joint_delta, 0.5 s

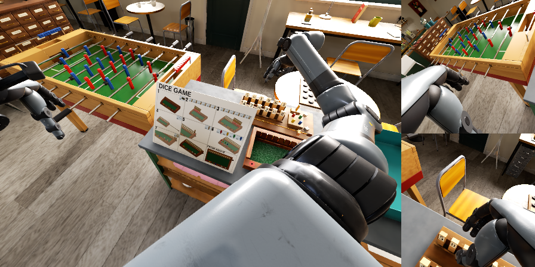R joints -1 70 20 75 68 -73 40, 473 -701 190, 13 40 -91, 59 -77 -25, 34, tips 17 21 124, 26 72 124, 6 72 124, -13 40 66. L joints 60 65 -39 134 61 -97 72, 516 123 354, 0 0 -100, -100 0 0, 96, tips 17 13 122, 29 -106 123, 6 -107 125, -18 -107 121. Torso joints 719. Base. Head -34 54. Camera 110 -41 625, 49 -33 -81, -56 -83 0

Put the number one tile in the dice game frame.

R592463422338479560473501t500500500i500501500m500501500r500500500 L499501501501501500500500 B500500500
